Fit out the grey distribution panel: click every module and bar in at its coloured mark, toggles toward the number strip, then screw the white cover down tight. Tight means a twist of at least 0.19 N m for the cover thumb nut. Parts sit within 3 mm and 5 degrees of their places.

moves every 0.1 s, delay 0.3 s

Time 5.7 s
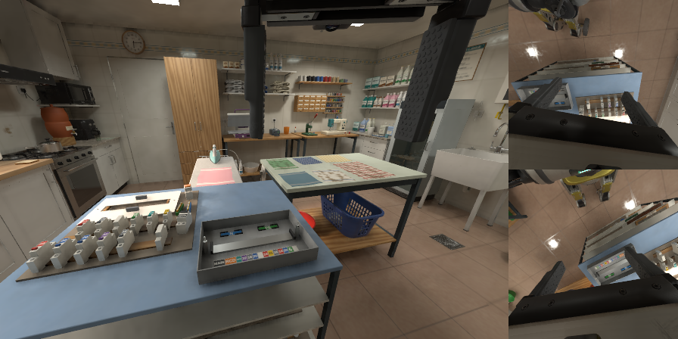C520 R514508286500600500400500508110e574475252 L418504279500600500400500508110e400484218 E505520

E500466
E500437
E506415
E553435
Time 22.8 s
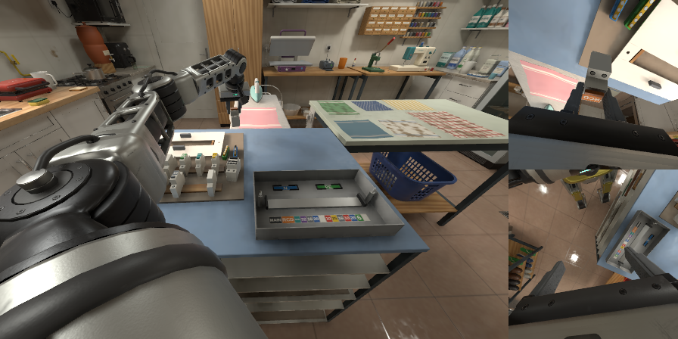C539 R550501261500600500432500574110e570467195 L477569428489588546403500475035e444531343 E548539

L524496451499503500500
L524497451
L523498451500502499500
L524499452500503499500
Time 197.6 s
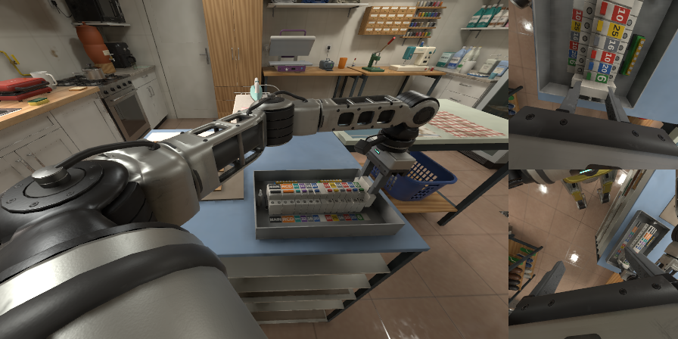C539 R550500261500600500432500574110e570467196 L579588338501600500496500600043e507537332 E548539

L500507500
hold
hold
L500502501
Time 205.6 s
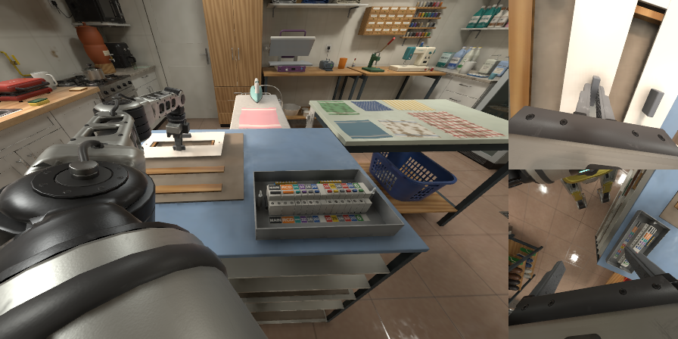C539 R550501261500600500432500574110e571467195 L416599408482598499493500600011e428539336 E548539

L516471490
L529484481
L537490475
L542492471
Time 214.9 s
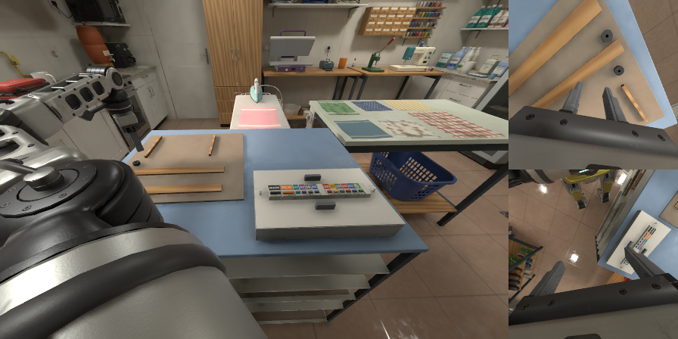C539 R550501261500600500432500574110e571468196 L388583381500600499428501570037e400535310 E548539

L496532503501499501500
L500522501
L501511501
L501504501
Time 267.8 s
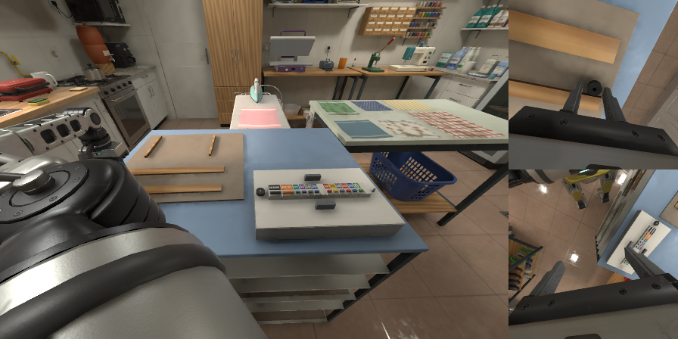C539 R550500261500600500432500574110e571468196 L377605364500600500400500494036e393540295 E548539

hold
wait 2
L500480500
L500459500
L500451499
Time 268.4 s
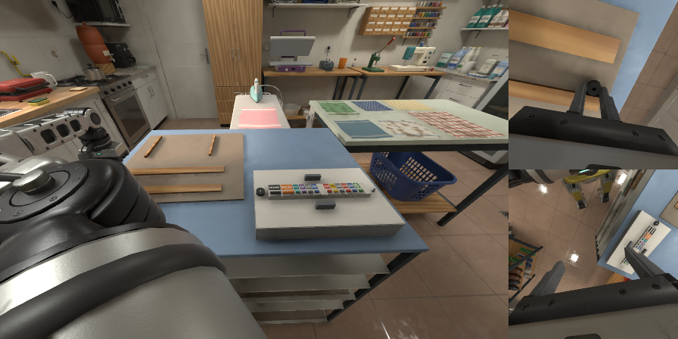C539 R550500261500600500432500574110e571468196 L377605364500600500400500494024e393540295 E548539

L504454499e499490499
L522468497500503500500
L542482495500506500500
L552490494500506500500
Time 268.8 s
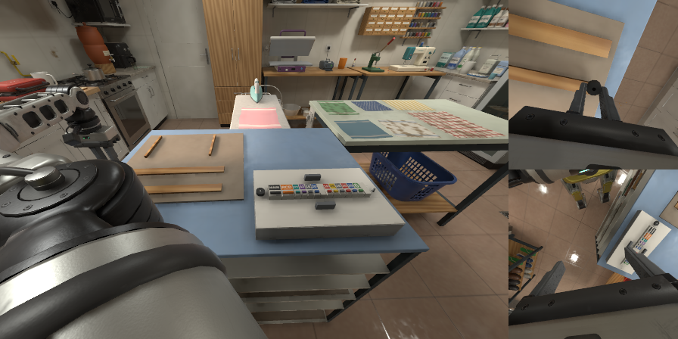C539 R550501261500600500432500574110e571468196 L377585364500600500400500494024e392535293 E548539

L554494494500506499500
L554496493499507499500
L554496493499507499500
L555497494500507499500
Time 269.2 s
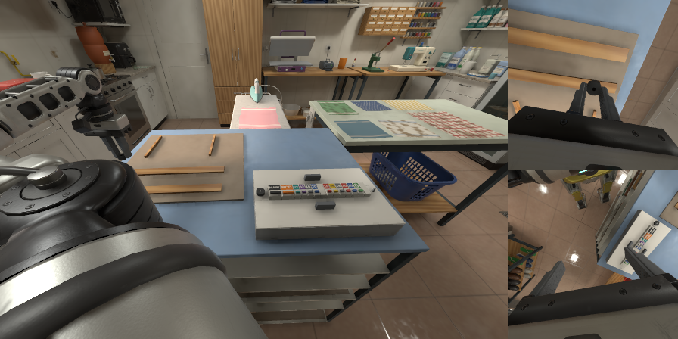C539 R550501261500600500432500574110e571468196 L398580362499600501400499503024e391534290 E548539

L554498494500507499500e504503514
L554498494500506499500e506504518
L554498494500506500500e508501521
L553498493499507500500e510499525
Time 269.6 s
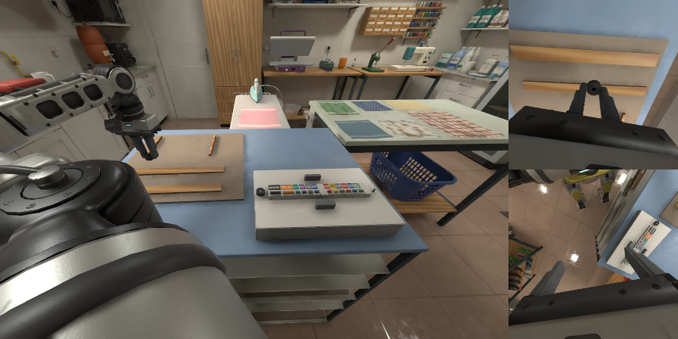C539 R550501261500600500432500574110e571468196 L422578359500600501401500513024e392534294 E548539

L553498493499507499500e513500527
L553499494500507499500
L553499494500507500500
L554499493500506500500
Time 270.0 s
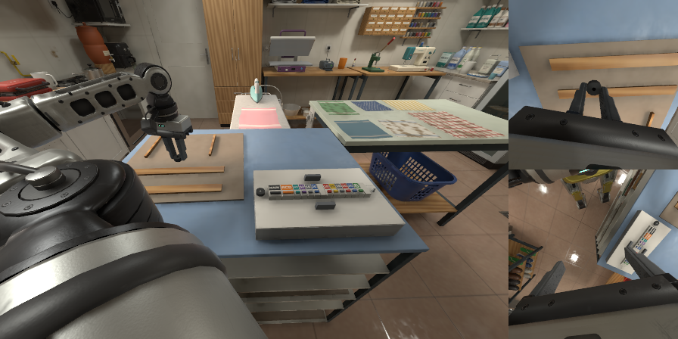C539 R550501261500600500432500574110e571468196 L449577356500600500403500524024e397534305 E548539

L553499494500506499500
L553500494500507499500
L553500494500507500500
L553500494500506500500
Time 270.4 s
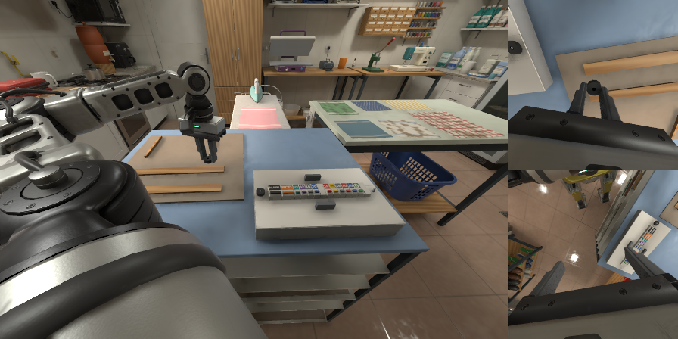C539 R550501261500600500432500574110e571468196 L470577354500600500406500533024e407533320 E548539

L553500494500506499500
L553500493500507499500
Re500500501 L553500493500507500500e547498523
L553501494500506500500
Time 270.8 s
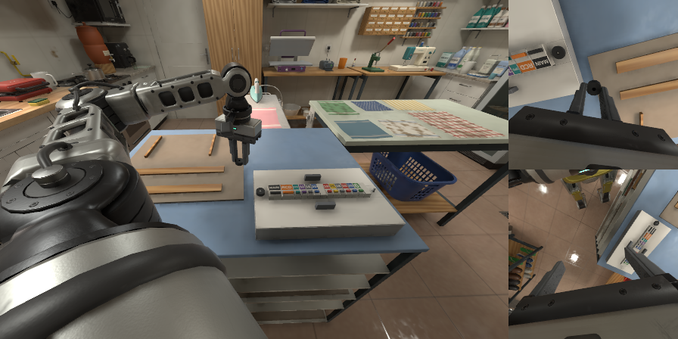C539 R550501261500600500432500574110e571468196 L493577351500600500409500542024e424534335 E548539

L553501494500506499500
L553502493500507499500
L553501494501507499500
L553501494501507500500
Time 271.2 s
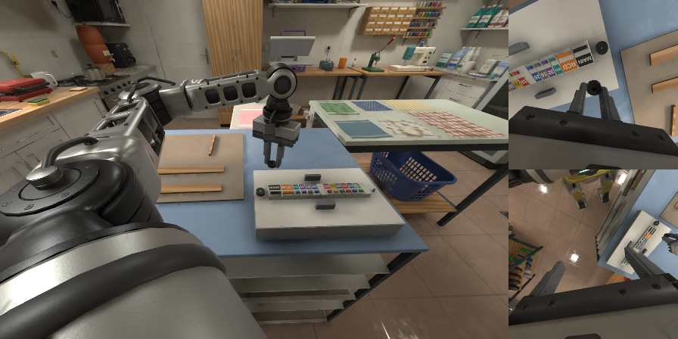C539 R550501261500600500432500574110e571468196 L517577348499600500414500551024e446534344 E548539

L553502494500507500500
L553502494500507499500
L553503493500506499500e551496490
L553504493500506499500
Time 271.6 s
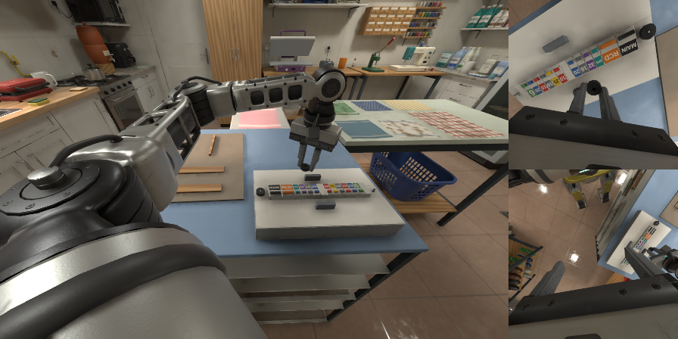C539 R550501261500600500432500574110e571468196 L544578346499600500421500561024e470534346 E548539

L553503494501507499500
L553504495501507500500
L552506495500506500500
L546507495500506499500
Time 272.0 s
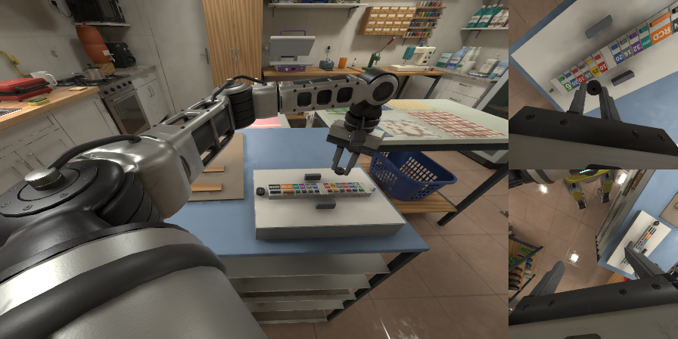C539 R550500261500600500432500574110e571468196 L565579343500600500426500568024e493533340 E548539

L537508496501505499500
L524508498501503499500
L511507500501502499500
L503504502
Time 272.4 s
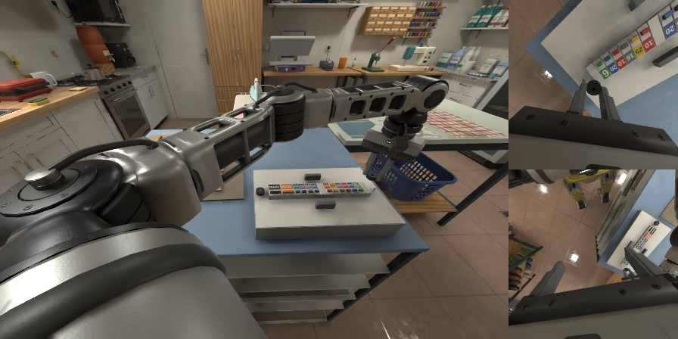C539 R550500261500600500432500574110e570468196 L585582341499600500433500574024e515533325 E548539

hold
hold
hold
L500500500
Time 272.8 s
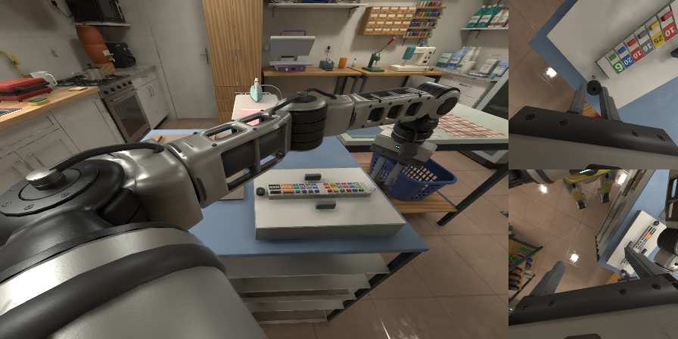C539 R550500261500600500432500574110e571468196 L588584341500600501434500575024e518533322 E548539

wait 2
L498506497
L496511495
L497512497
L499509499499500500500
hold
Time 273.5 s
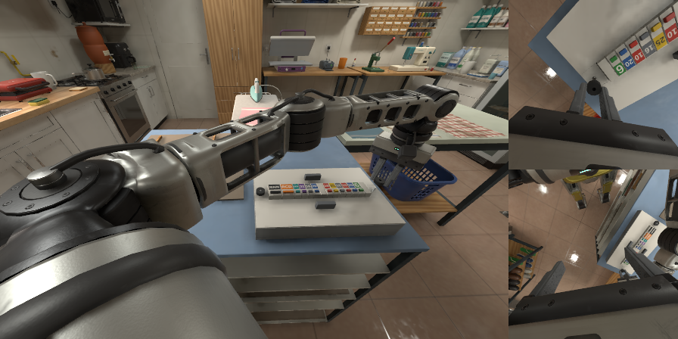C539 R550500261500600500432500574110e571468196 L587587339500600501434500575024e517535324 E548539

hold
L500500500
hold
hold
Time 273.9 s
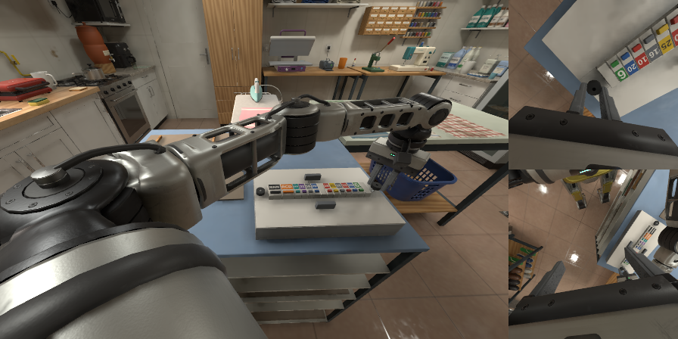C539 R550500261500600500432500574110e571468196 L587589339500600500434500575024e516536324 E548539

L500502500
L500504500
L500505500
L500504500500504500500
L501502499500525500500e501498499
L501502498500547500500
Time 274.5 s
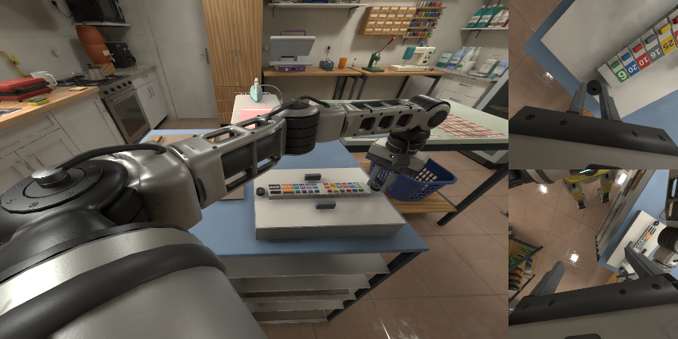C539 R550500261500600500432500574110e571468196 L587591339500600500435500576024e516537324 E548539

L501502498500557500500
L500502498500558500500
L500502498500559500500e498500501
L499502498500555500500
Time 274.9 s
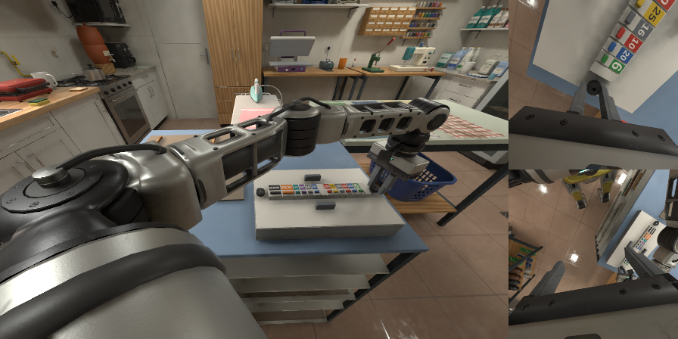C539 R550501261500600500432500574110e571468196 L587591339500600500487500599024e517537323 E548539

L499502499500534500500
hold
L500502500500502500500
hold
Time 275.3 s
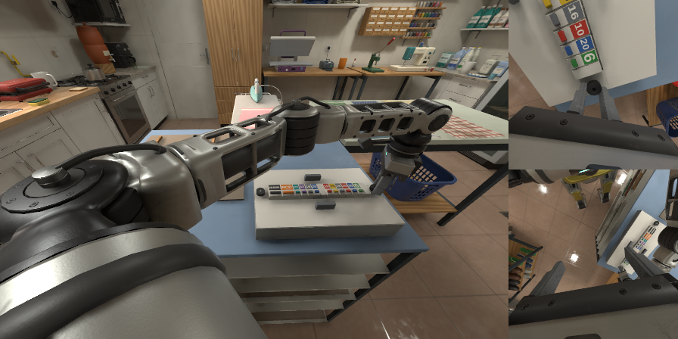C539 R550501261500600500432500574110e571468196 L587591338500600500558500581024e516537324 E548539

hold
L500501501500474500510
L500501502500449500504e501499500
L499501502500442500500
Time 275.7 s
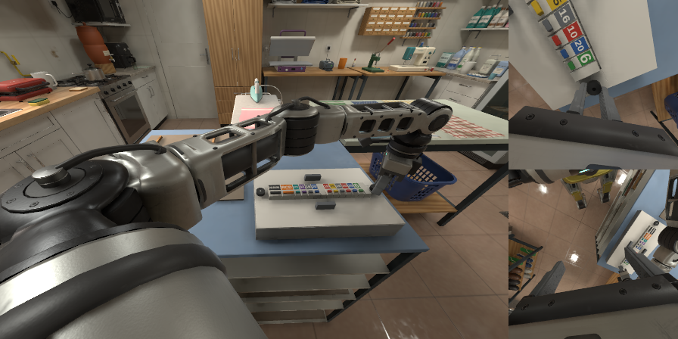C539 R550501261500600500432500574110e571468196 L587591338500600500559500581024e516537324 E548539

L500499502500442500500
L499500503500441500500
L499500502500449500486e500499501
L500500501500491500500
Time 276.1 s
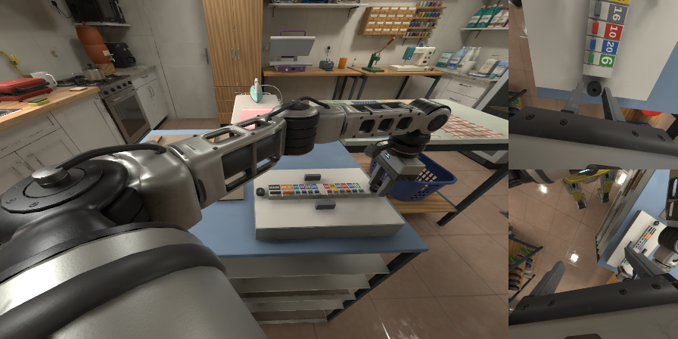C539 R550500261500600500432500574110e571468196 L587591338500600500481500598034e516537324 E548539

L501500499500535500500
L501500498500555500500
L500500498500559500500e500499501
L500500498500559500500
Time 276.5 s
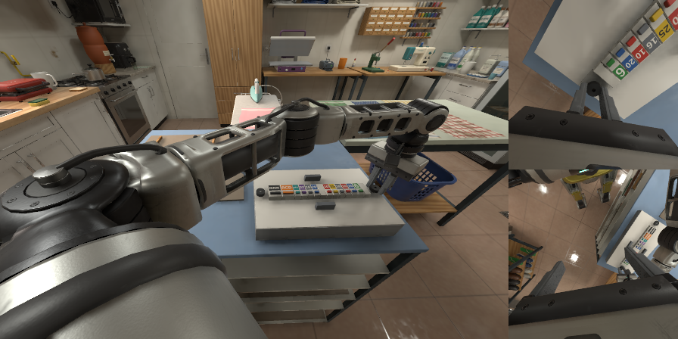C539 R550501261500600500432500574110e571468196 L587592339500600500465500594024e517538324 E548539

L500500498500550500510
L500500500500509500504
L500500501500465500500e500497500
L500500501500445500500
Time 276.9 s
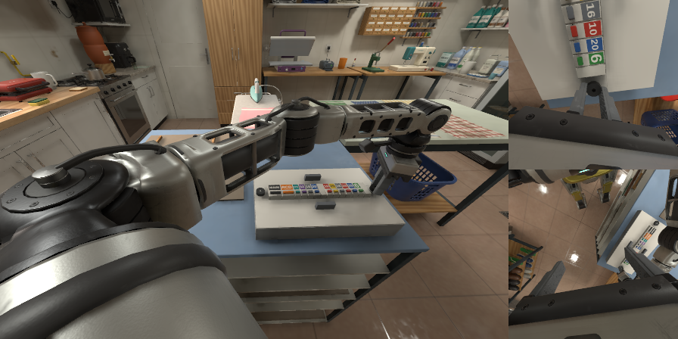C539 R550501261500600500432500574110e571468196 L587591338500600500547500588034e516538324 E548539

L500500502500441500500
L500500502500441500500
L500500502500450500492
L500500500500491500500
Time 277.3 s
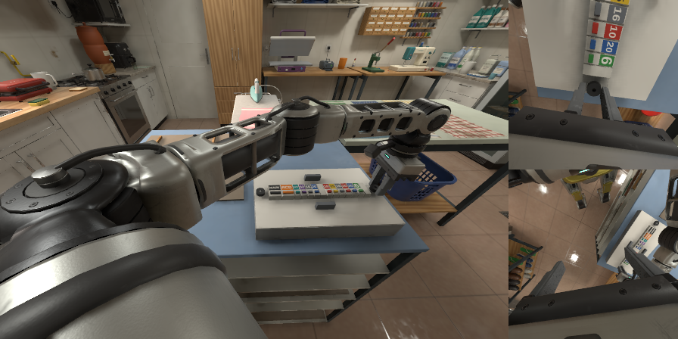C539 R550501261500600500432500574110e571468196 L587592338500600500480500598028e516537324 E548539

L500501498500535500500e499497501
L500501498500555500500
L500501498500559500500
L499501498500559500500
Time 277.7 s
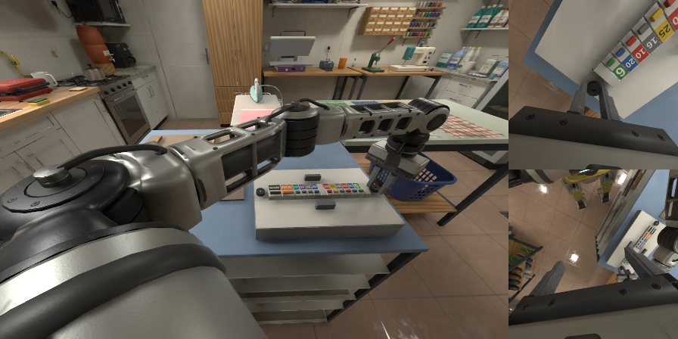C539 R550501261500600500432500574110e571468196 L587591339500600500465500594023e516537324 E548539

L499501498500551500510
L500501500500509500505
L500500501500465500500e500496500
L500500502500445500500
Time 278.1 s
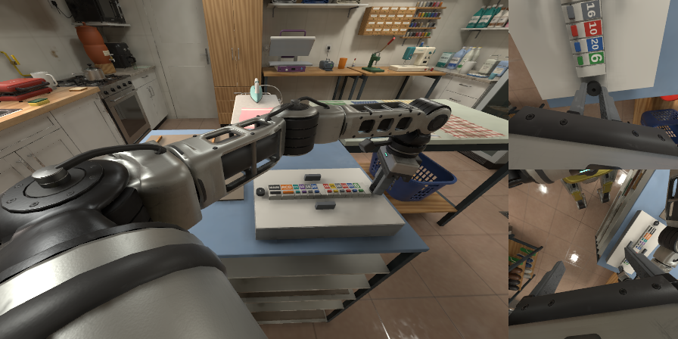C539 R550500261500600500432500574110e571468196 L587591338500600500548500588034e516538324 E548539

L501499503500441500500
L500500502500441500500
L499500501500450500492
L500500500500491500500
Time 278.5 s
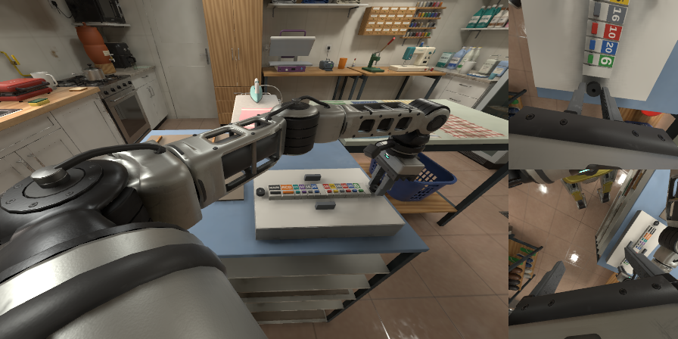C539 R550501261500600500432500574110e571468196 L587592338500600500481500598028e516537324 E548539

L500500499500535500500
L501500498500555500500e498497500
L500500498500559500500
L500500498500559500500
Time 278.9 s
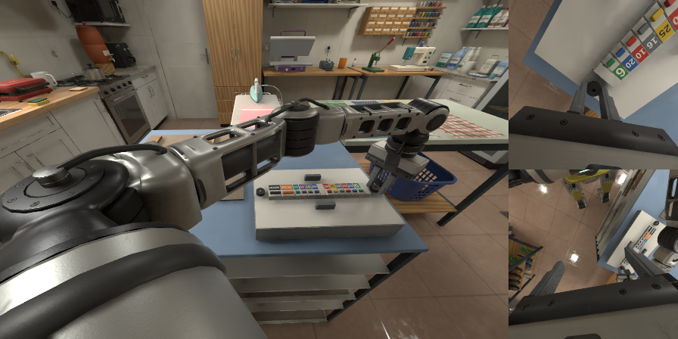C539 R550501261500600500432500574110e571468196 L587592339500600500466500594024e516538324 E548539

L500500498500550500510
L500500500500509500505
L500500501500465500500e500498500
L500500502500445500500
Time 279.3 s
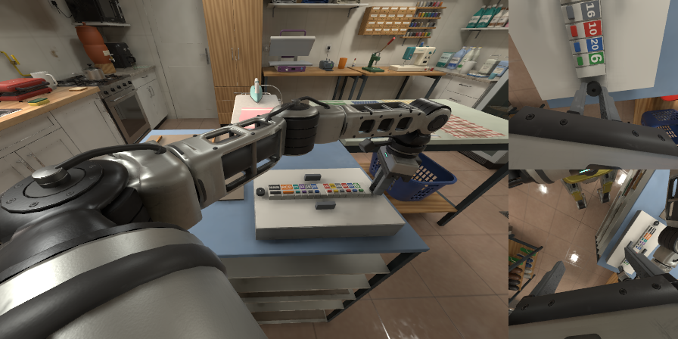C539 R550500261500600500432500574110e571468196 L587591338500600500547500588032e516537324 E548539

L500499502500441500500
L500500502500441500500
L500500502500450500492
L500501500500491500500e499499500
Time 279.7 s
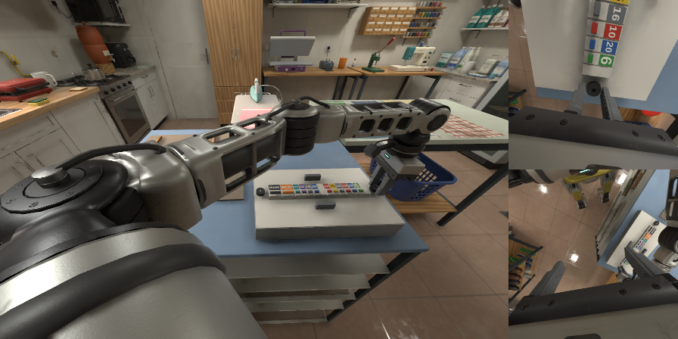C539 R550500261500600500432500574110e571468196 L587591338500600500481500598028e516537324 E548539

L500501499500535500500
L500501498500555500500
L500501498500559500500
L500501498500559500500e500498501
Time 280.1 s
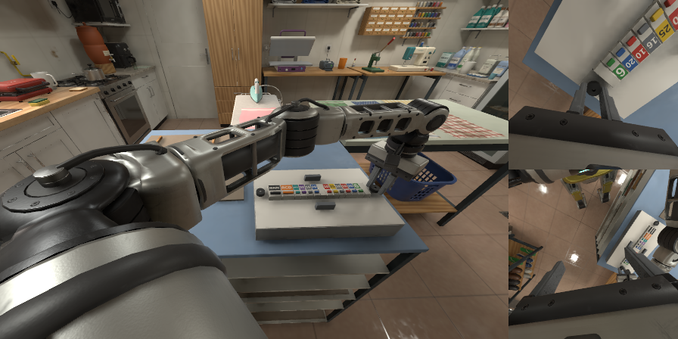C539 R550501261500600500432500574110e571468196 L587592339500600500476500597024e516538324 E548539

L499501498500555500500
L499501499500534500500
hold
hold
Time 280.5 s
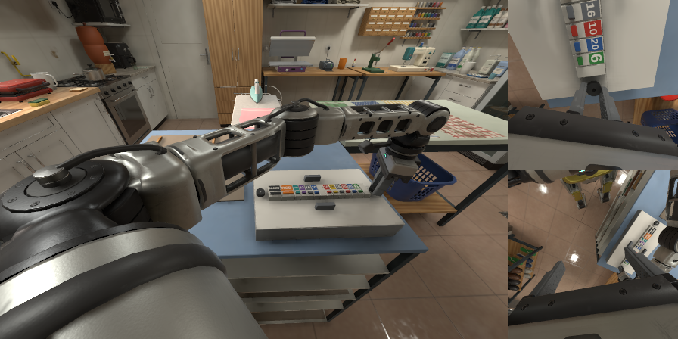C539 R550501261500600500432500574110e571468196 L587592338500600500550500587024e516538324 E548539

L500501500500500500500
L500501500500496500510
L500501501500475500504
L501500502500453500500
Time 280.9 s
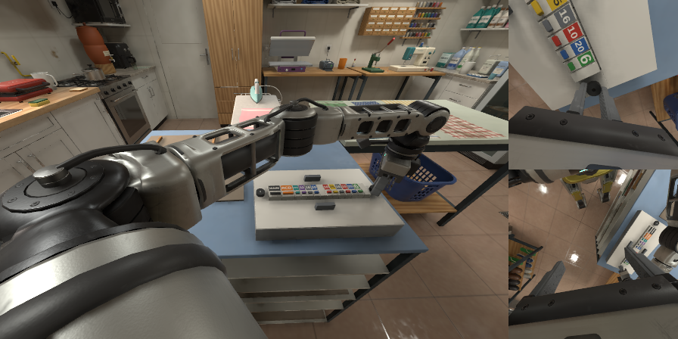C539 R550501261500600500432500574110e571468196 L587592338500600500558500581024e516538325 E548539

L501499502500444500500e501498499
L500499501500442500500
L499499502500441500500
L499499502500449500492
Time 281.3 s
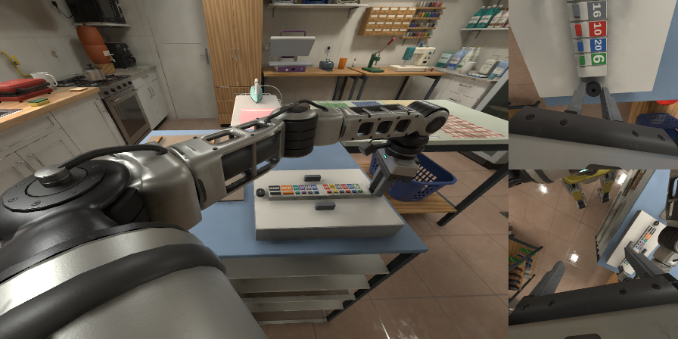C539 R550501261500600500432500574110e571468196 L587592338500600500503500600028e516537324 E548539

L500500501500491500500
L501500499500535500500e502498499
L501500498500555500500
L501500498500559500500
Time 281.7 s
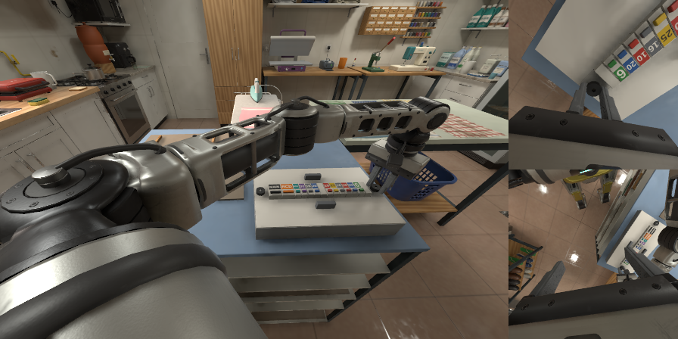C539 R550500261500600500432500574110e571468196 L587591339500600500448500586025e516537324 E548539

L500500498500559500500e500499501
L500500498500551500510
L500500499500509500503
L500500501500464500500
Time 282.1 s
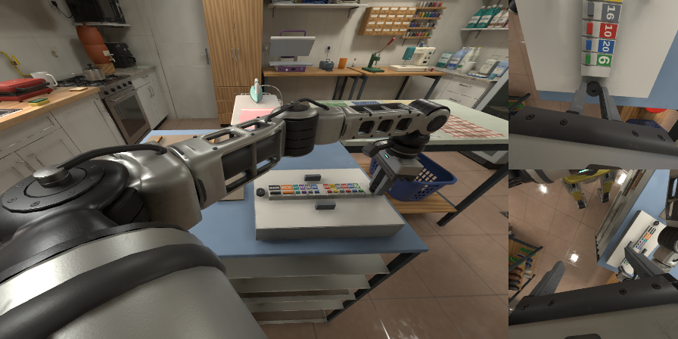C539 R550501261500600500432500574110e571468196 L587592338500600500532500595025e516538324 E548539

L500501502500445500500e500498500
L500501502500442500500
L500499503500441500500
L500499501500449500492
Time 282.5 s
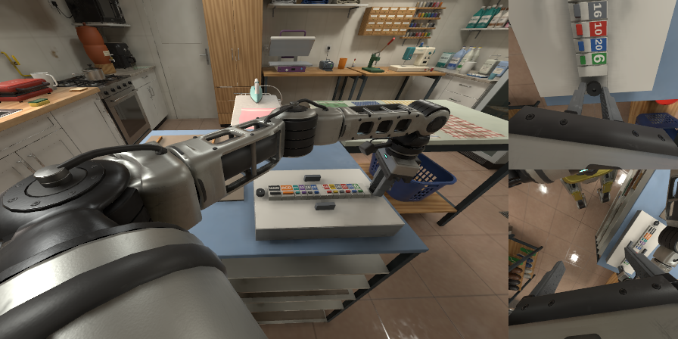C539 R550501261500600500432500574110e571468196 L587592338500600500503500600028e516537324 E548539

L499501500500491500500
L500501498500536500500
L500501498500555500500e499498501
L500501498500559500500
